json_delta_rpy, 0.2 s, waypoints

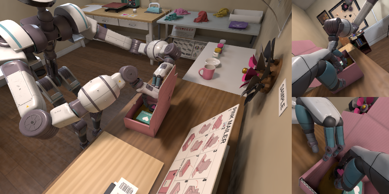R 767 56 50, 1 0 -100, 96 28 1, 48, tips 21 23 153, 30 91 154, 5 91 154. L 740 155 89, 4 -37 -93, -7 93 -37, 30, tips 21 -33 153, 30 -83 155, 6 -83 155. Base. Camera 1099 -491 698, -42 61 -67, 85 53 -6

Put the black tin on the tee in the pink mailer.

{"right": {"position": {"x": 1.3, "y": 0.1, "z": -4.0}, "rotation": {"roll": 0.1, "pitch": 0.2, "yaw": 0.1}, "thumb": {"thumb_x": 0.2, "thumb_y": 0.5, "thumb_z": -0.1}, "index": {"index_x": -0.2, "index_y": 0.4, "index_z": 0.1}, "middle": {"middle_x": 0.0, "middle_y": 0.6, "middle_z": 0.0}}, "left": {"position": {"x": 0.4, "y": 0.0, "z": -2.4}, "rotation": {"roll": 0.2, "pitch": 0.2, "yaw": 0.0}, "thumb": {"thumb_x": -0.4, "thumb_y": 0.1, "thumb_z": -0.1}, "index": {"index_x": 0.0, "index_y": -0.2, "index_z": -0.4}, "middle": {"middle_x": -0.3, "middle_y": 1.2, "middle_z": -0.2}}}
